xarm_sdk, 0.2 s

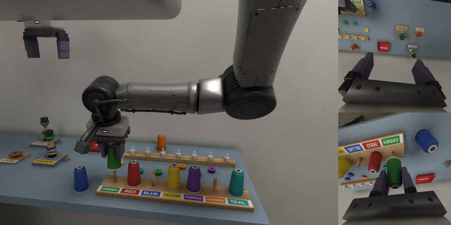R 325 65 114, 26 2 -97, -8 100 0, 33. L 405 302 368, 0 0 -100, 0 100 0, 94. Base. Camera -161 -188 378, 94 19 -27, 20 -98 2
right.set_servo_cartesian([325.1, 65.5, 114.5, 179.8, 15.2, -175.5])
right.set_gripper_position(299)
left.set_servo_cartesian([404.9, 302.3, 368.0, 180.0, 0.0, -179.9])
left.set_gripper_position(850)
base.move(0.0, 0.0, 0.0)

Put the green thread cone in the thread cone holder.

right.set_servo_cartesian([325.1, 65.5, 110.5, 179.8, 15.2, -175.5])
right.set_gripper_position(248)
base.move(0.1, 0.0, 0.0)
